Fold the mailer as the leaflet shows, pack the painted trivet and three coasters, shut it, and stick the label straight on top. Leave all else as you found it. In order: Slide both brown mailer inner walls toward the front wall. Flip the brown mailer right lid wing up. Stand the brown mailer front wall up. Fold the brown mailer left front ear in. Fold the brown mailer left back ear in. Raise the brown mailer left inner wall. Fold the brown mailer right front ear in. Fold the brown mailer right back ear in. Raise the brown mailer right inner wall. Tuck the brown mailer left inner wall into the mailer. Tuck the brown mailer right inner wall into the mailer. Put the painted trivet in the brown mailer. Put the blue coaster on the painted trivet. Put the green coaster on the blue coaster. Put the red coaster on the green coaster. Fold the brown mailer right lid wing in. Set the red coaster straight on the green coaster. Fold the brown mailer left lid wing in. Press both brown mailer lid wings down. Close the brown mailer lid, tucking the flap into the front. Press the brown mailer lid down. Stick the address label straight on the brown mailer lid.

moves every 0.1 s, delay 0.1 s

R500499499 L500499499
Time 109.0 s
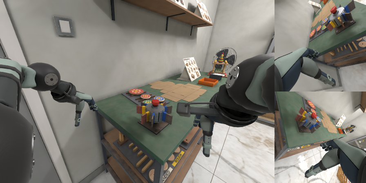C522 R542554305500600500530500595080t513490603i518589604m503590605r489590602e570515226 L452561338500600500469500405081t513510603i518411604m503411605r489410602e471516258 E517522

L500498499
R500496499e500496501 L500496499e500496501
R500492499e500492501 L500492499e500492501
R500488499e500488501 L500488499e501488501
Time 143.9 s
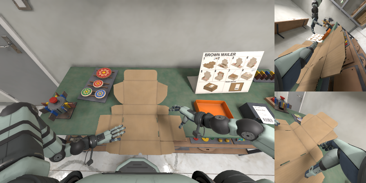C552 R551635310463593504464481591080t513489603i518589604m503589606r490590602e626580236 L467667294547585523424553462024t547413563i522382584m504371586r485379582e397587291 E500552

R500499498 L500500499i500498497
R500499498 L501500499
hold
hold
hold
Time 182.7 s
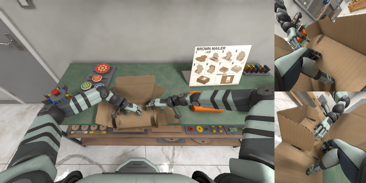C552 R529658339480598508404479519080t512495605i516605596m510579606r491570604e597569295 L493664331504600502400504499078t512507604i518416605m501417605r489415602e412602298 E500552

R505507494i499448511m505529489r498523496 Lm504500502
R514505480i500446511m503528489r497525495 Lm505499502
R521502474498498496500m502529489r497524494e517491487
R526500476498499498500i502448510m502529489r497520494 Lm505499502
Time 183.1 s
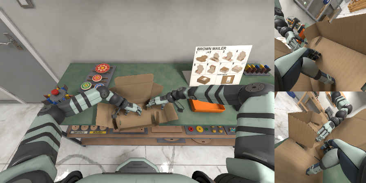C552 R532658339480598502402480504080t512495605i513604596m508582606r491578604e595569296 L493664331504600502400504499079t513508604i518416605m502416605r489415602e412602297 E500552

R529497481499500501500i503449509m502528489r498515495
R530494485500501502500i503450507m501528489r499510496
R531492488500503503500i502484501m497506497r501499500
R528493482501506507500i503521500m494485506r502490504 Lm502500501
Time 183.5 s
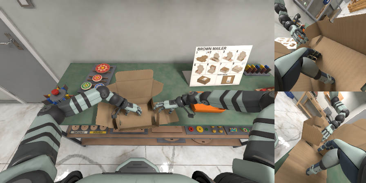C552 R545657331477597502403477507076t512495605i516558607m508608597r488597598e605567287 L493663331504600502400504500079t513507604i518416605m505415606r489415602e413602297 E500552

R524496474502509511500i503528500m495480508r502488504
R522497467502510513500i502521499m498483506 Lt497486502m501500501
R521498464502510513500m500489503
R518501463503511514500i500503499
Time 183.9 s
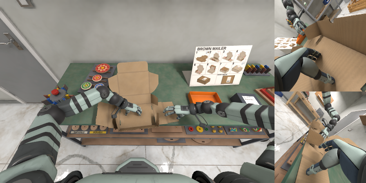C552 R555654321464593508409464517079t512495605i519581606m502591604r490587602e617569271 L493664331504600502400504500079t513507604i518416605m505415605r489415602e412602297 E500552

R515503465503511514500
R511509467504510514500i499500500 Lm501500501
R507515470505509514500
R504519475505509512500 Lm501501501
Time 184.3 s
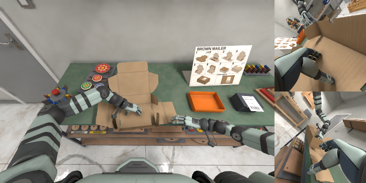C552 R561656306448583519422445528077t512495605i519584606m503585605r490585602e625577250 L493664331504600502400504500079t512507604i518416605m504415605r489415602e412602298 E500552

R501520479504508510500i499500500
R499519482504507510500
R498519483504506510500
R498519483505507510500
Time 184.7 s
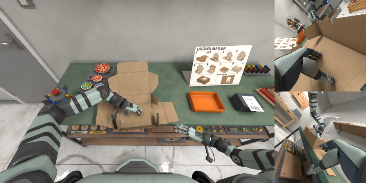C552 R562663296438572531435431532077t512495605i518584606m503585605r490585602e623586254 L493664331504600502400504500079t512507604i518416605m504415605r489415602e413602298 E500552

R497518484505507510500
R498510490
R499503497501502502500
hold
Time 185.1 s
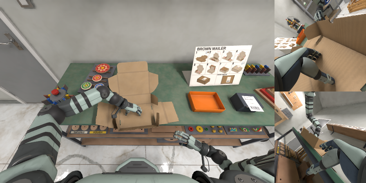C552 R560670290432562540447422532077t512495605i517584606m503585605r490585602e618601257 L493664331504600502400504500079t512507604i518416605m504415605r489415602e413602298 E500552

R499501500 Lm501501502
R500499503499500498500
R503490512495501493500e513471491
R505480520492502488500e521450475
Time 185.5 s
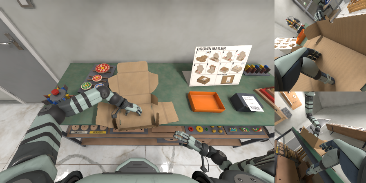C552 R560669291433562540446422532077t512495605i517584606m503585605r490585602e618601257 L493664331504600502400504500079t512507604i518416605m504415605r489415602e413602298 E500552

R505474523491501487500e519451461
R504473525491501487500
R504473528491501486500
R503474532490501484500
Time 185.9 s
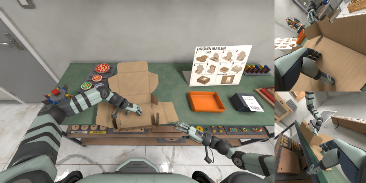C552 R563660301447578534435437543077t512495605i517584606m503585605r490585602e625582243 L493664331504600502400504500079t512507604i518416605m504416605r489415602e413602298 E500552

R502476538488502482500
R497480543486507483500
R491485546486512485500
R487488549486515485500
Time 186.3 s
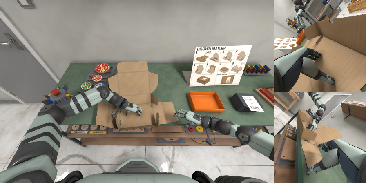C552 R564650316468592522426461556077t512495605i517584606m503585605r490585602e626579240 L493664331504600502400504500079t512507604i518416605m503416605r489415602e413602298 E500552

R484489551486516485500 Lt499486502
R483490549486516485500
R484493544486516486500
R485502537487519489500 Lm500500501
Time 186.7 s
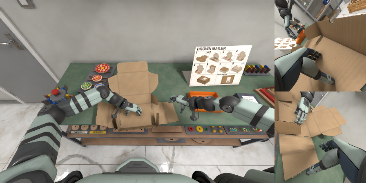C552 R559645336492600506436490577077t512495605i517584606m503585605r490585602e620572266 L493664331504600502400504500079t512507604i518416605m504416605r489415602e413602297 E500552

R486513529487522492500
R488523521487523494500
R490528515488522494500e463508537 L498514496
R494529508493514496500
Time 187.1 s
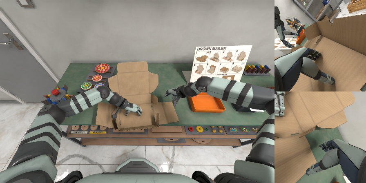C552 R554649349504599487463514592077t512495605i517584606m503585605r490585602e604567288 L493664330504600502400504500079t512507604i518416605m503415605r489415602e413602297 E500552

R498527501
R501521497500501500500 Lm500501502
R501516495
R501509492500502500500
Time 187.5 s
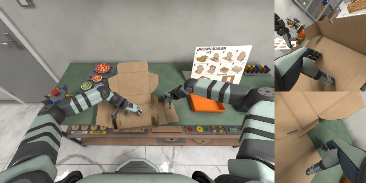C552 R552660350505598480475521595077t512495605i517584606m503585605r490585602e598572294 L493664330503600502400503500079t512507604i518416605m503415605r489415602e413602297 E500552

R501504488500503500500 Lm501501502
R503500483500504500500
R503500480500504501500
R504501478500505500500
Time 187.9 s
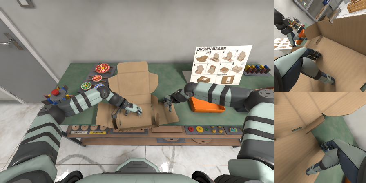C552 R553663345505598480479521596078t512495605i517585605m503585605r490585602e600573293 L493664330504600502400504501079t512507604i518416605m503415605r489415602e413602297 E500552

R504501478499505500500m501494501
R503501482499504500500m501490502 Lm499502501
R501501488499504500500m502487502
R500496494m502484502 Lm498503501
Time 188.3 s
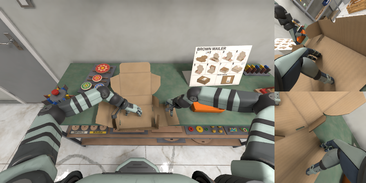C552 R554662337503598480486520597080t512495605i517585606m502595603r490585602e603572289 L493664330504600501400504502078t511506604i518416605m507414606r489415602e413602297 E500552

R500490500m502482502 Lt501487502m497504501
R500484505m500494501e500494500 Lm496504501
R500482506501499500500m499503500e503493496
R503483500506493502500m499506500e515497484 Lt502487502m495505501
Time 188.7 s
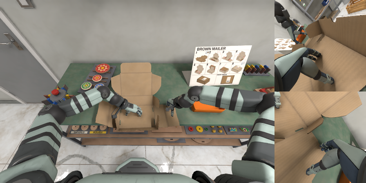C552 R554658337502598479488521597074t512495605i517585606m504578606r490585602e604570289 L493664330503600501400503502079t511506604i518416605m507414605r489415602e413602298 E500552

R506486493511486505500e529503467
R508488486514483506500 Lm495506501
R508489482515483507500 Lm494506501
R506491479515483507500
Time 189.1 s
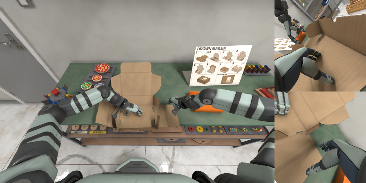C552 R556652334499600493471506595077t512494605i517585606m503584606r490585602e614571277 L494664330503600501400503502079t512506604i518416605m505414605r489415602e413602298 E500552

R505494477514483506500 Lm495506502
R505497476514483506500 Lt502487502m496506502
R504500475514482507500 Lt503487502
R504503477513479509500
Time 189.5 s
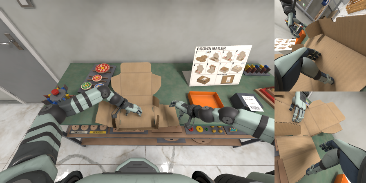C552 R558649325489599513449483584077t512494605i517585606m503584606r490585602e624576255 L493664330503600501400503502078t511506604i518416605m503415605r489415602e413602298 E500552

R503506478510477510500
R502509477508475511500 Lm497507502
R501510477507475511500 Lm498507502
R501511478507475511500 Lt504487503
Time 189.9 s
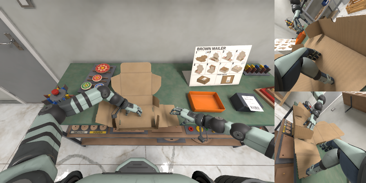C552 R559651315469593522429462559077t512494605i517585606m503584606r490585602e626579242 L493664330503600501400503502078t511506604i518416605m502415605r489415602e413602298 E500552

R500513478508478512500
R498516475508489513500
R497520472507502513500
R498524471506509514500 Lt504488502
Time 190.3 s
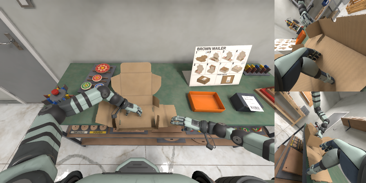C552 R559656305448583522423444532077t512494605i517585606m503584606r490585602e625581244 L493664330504600501400504502078t512506605i518416605m503415605r489415602e413602298 E500552

R500526473506510514500e493527520
R500526476507510513500e488542520 Lm498507501
R499523480507510513500e484550513
R498514487504507509500
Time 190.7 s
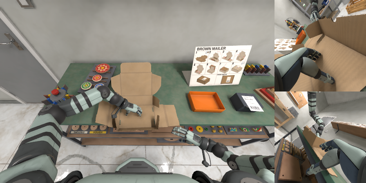C552 R558667293437569536440427534077t512494605i517585606m503584606r490585602e622592251 L493664330504600501400504502078t512506604i518416605m503415605r489415602e413602298 E500552

R498505494502503504500 Lt504488502
hold
hold
hold
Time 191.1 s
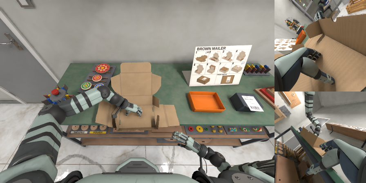C552 R558670289434562542448421533077t512494605i517585606m503584606r490585602e619602253 L494664330504600501400504502079t512507604i518416605m503416605r489415602e413602298 E500552

hold
R499500502 Lm498507502
hold
Lt504487503
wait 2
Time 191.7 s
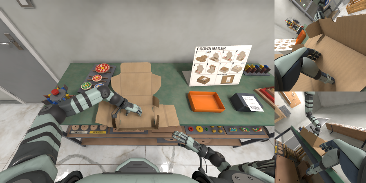C552 R558670290434562543448421533077t512494605i517585606m503584606r490585602e619601253 L494664330504600501400504502078t512507604i518416605m503415605r489415602e413602298 E500552

Lt504487502
R501495505497501497500 Lt504488502
R505483514493502490500e517457482
R507472520489503485500
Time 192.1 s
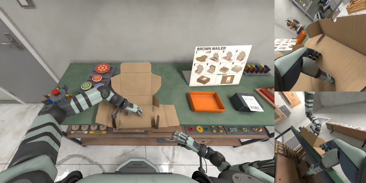C552 R558669290435563542447423535077t512494605i517585606m503584606r490585602e620599252 L493664330504600501400504502078t512506604i518416605m503415605r489415602e413602298 E500552

R507465522488503483500
R506466524488503483500
R505470528488503482500
R503476533487505483500 Lt504488502
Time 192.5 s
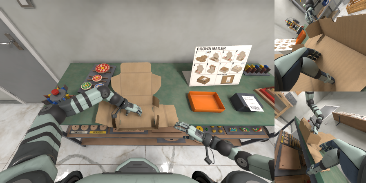C552 R562657300454582534435443550077t512494605i517585606m503584606r490585602e626579235 L493664330504600501400504502078t513506604i518416605m503415605r489415602e413602298 E500552

R498481539485509484500
R493486545484513486500
R489488551485515486500
R487490553486516486500
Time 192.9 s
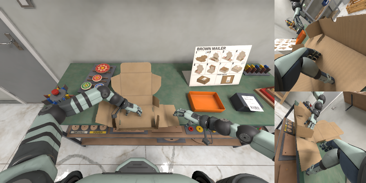C552 R563648316477596519433471568077t512494605i517585606m503584606r490585602e626578239 L493664330504600501400504502078t512506604i518416605m503415605r489415602e413602298 E500552

R486490550486516486500 Lm498507501
R487495544486517488500
R488505536486520491500 Lm498507501
R488516528486522493500e466498554
